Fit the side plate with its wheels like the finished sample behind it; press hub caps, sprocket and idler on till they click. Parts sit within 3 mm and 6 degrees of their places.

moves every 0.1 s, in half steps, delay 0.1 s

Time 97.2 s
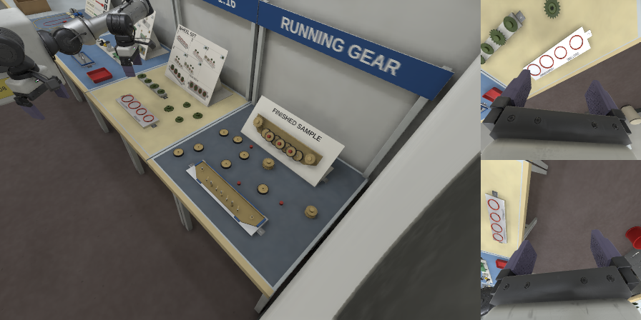C550 R360621398506600503474504403094e286592361 L389642494502600498500498400094e383604576

hold
B503500500
B510500500
B519500500
B529500500
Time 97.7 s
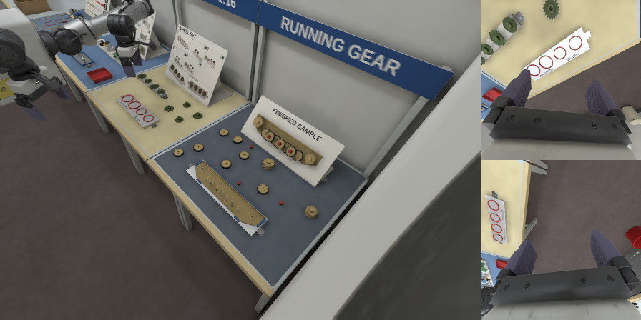C550 R361622397505600503474505403094e287592360 L390642493501600498500498400094e384604575

B538499500
B547499500
B554500500
B560500500
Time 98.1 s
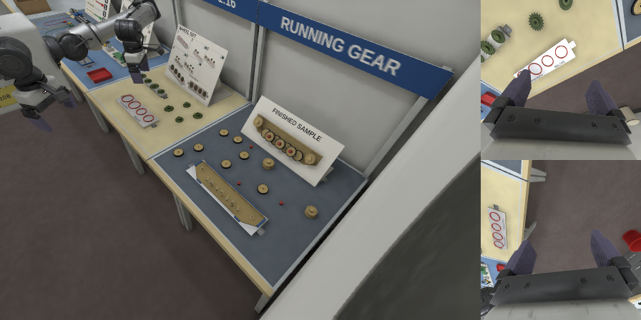C550 R373621384505600503474504403094e297592349 L402643480501600498500498400094e395604564

B563499500
B567499500
B569499500
B570499500
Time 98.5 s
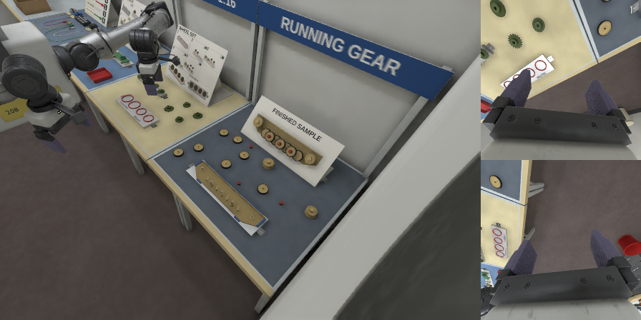C550 R393621364506600503474504403094e316592330 L422642460501600498500498400094e413604544

B569500500
B566500500
B562499500
B557499500
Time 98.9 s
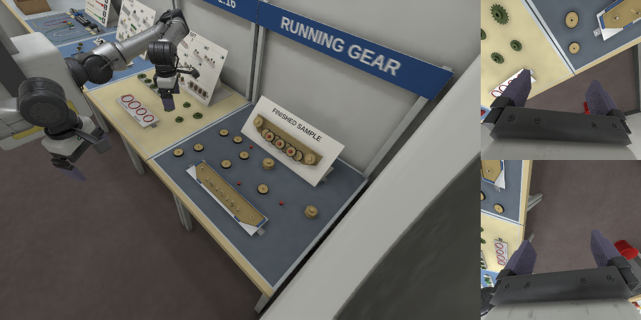C550 R413621343506600503474505403094e337592308 L443642439502600498500498400094e434604523

B551499500
B544500500
B536500500
B527499500
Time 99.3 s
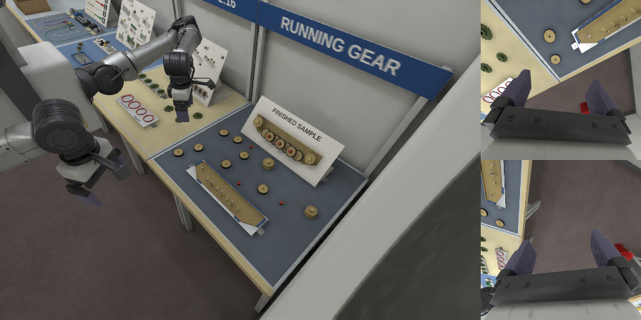C550 R428621327506600503474504403094e352592292 L457642423502600498500498400094e449604507

B517500500
hold
hold
hold
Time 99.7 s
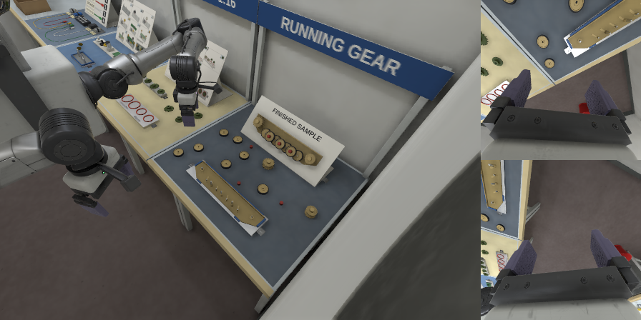C550 R432621323506600503474504403094e358592286 L462642419502600498500498400094e455604501

hold
hold
hold
hold
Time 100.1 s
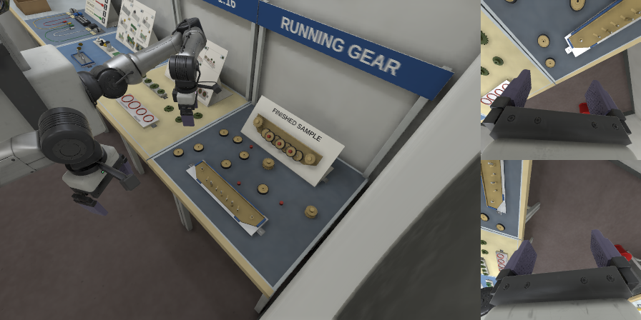C550 R432621323506600503474504403094e357592287 L461642419502600498500498400094e455604501

hold
hold
hold
R500498500 L500498500
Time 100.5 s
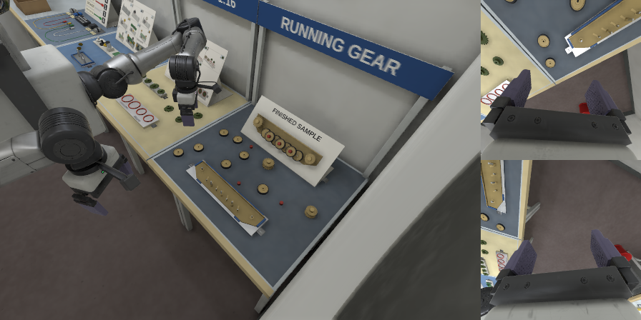C550 R432621323506600503474504403094e357592287 L461642419502600498500498400094e455604501

R500492500e500490500 L500492500e500490500
R500480500e500480500 L500480500e500480500
R500468500e500468500 L500468500e500470500
R500460500e500462500 L500460500e500460500
